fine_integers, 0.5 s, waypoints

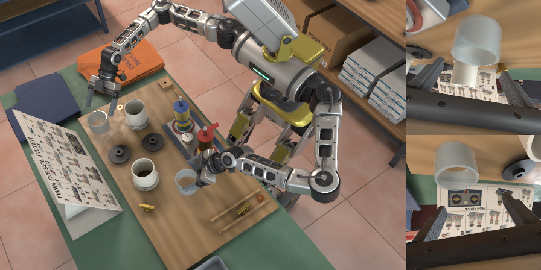R 556 -410 129, 63 25 -73, -37 93 0, 95. L 483 28 93, 48 -53 -70, 75 66 1, 95. Base. Camera 849 550 1262, -37 -43 -82, -74 67 -2
55598,-40969,12903,-4510,23563,1760,9506,48283,2819,9331,9794,21697,-4032,9537,0,0,0

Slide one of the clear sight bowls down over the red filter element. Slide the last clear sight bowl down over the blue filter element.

56749,-43128,9325,-4327,23077,1881,9506,48306,2829,9306,9792,21700,-4038,9537,-2,0,1
